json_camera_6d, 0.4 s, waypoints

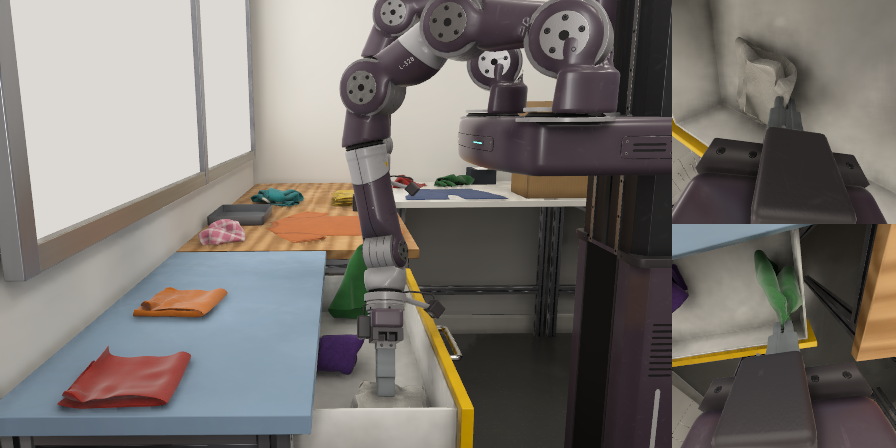R 82 47 1283, -1 98 19, 1 -19 98, 2. L 79 263 903, -2 97 -26, -1 26 97, 4. Base. Camera 1136, -1 -98 -19
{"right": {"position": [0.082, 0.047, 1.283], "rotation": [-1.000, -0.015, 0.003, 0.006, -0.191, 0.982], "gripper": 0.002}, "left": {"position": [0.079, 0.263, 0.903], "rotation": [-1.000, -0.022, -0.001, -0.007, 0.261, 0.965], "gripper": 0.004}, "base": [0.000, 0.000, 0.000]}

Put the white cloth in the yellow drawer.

{"right": {"position": [0.082, 0.047, 1.282], "rotation": [-1.000, -0.015, 0.004, 0.007, -0.192, 0.981], "gripper": 0.003}, "left": {"position": [0.078, 0.265, 0.905], "rotation": [-1.000, -0.021, -0.001, -0.007, 0.264, 0.965], "gripper": 0.004}, "base": [0.000, 0.000, 0.000]}
